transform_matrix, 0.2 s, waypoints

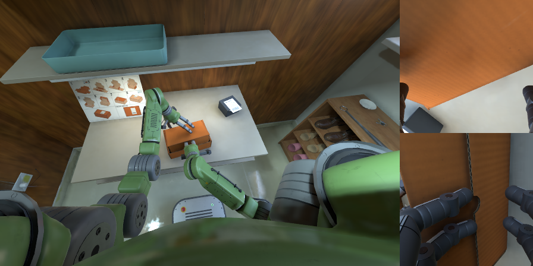R 421 -2 99, 70 5 -71, -71 -6 -70, 33, tips 18 -1 144, 18 48 147, -18 49 146, -18 4 141. L 554 38 110, -7 -36 -93, 53 78 -34, 126, tips 18 76 146, 18 -78 145, -18 -74 147, -18 74 147. Base. Camera 101 -9 779, 51 -7 -86, -14 -99 0
right matrix: 0.078 -0.712 0.697 0.421 -0.997 -0.055 0.054 -0.002 0.000 -0.700 -0.715 0.099; gripper: 0.033; thumb: 0.018 -0.001 0.144; index: 0.018 0.048 0.147; middle: -0.018 0.049 0.146; ring: -0.018 0.004 0.141
left matrix: -0.847 0.526 -0.069 0.554 0.513 0.778 -0.364 0.038 -0.138 -0.343 -0.929 0.110; gripper: 0.126; thumb: 0.018 0.076 0.146; index: 0.018 -0.078 0.145; middle: -0.018 -0.074 0.147; ring: -0.018 0.074 0.147
base: 0.000 0.000 0.000

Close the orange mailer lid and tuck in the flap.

right matrix: 0.076 -0.714 0.696 0.411 -0.997 -0.054 0.053 -0.002 -0.001 -0.698 -0.716 0.101; ring: -0.018 -0.003 0.144
left matrix: -0.836 0.546 -0.055 0.549 0.533 0.783 -0.322 0.036 -0.133 -0.298 -0.945 0.104; gripper: 0.122; thumb: 0.019 0.068 0.149; index: 0.018 -0.072 0.147; middle: -0.018 -0.073 0.147
